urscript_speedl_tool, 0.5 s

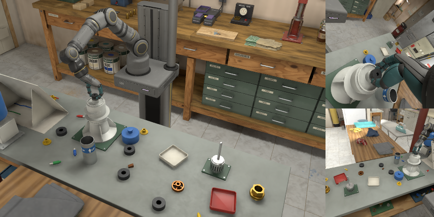R -301 784 1150, -9 100 3, 95 9 -29, 21, tips 12 21 104, 20 56 105, 6 55 105. Base. Camera 1014, 1 60 80, 100 -2 0

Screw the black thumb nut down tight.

speedl(in_tool([0.000, 0.001, 0.002, 0.01, 0.19, 2.15]), a=5)
rq_move(234)
set_thumb([0.002, 0.001, 0.000])
set_index([0.000, 0.000, 0.000])
set_middle([-0.001, 0.001, 0.003])
set_base([0.000, 0.000, 0.000])
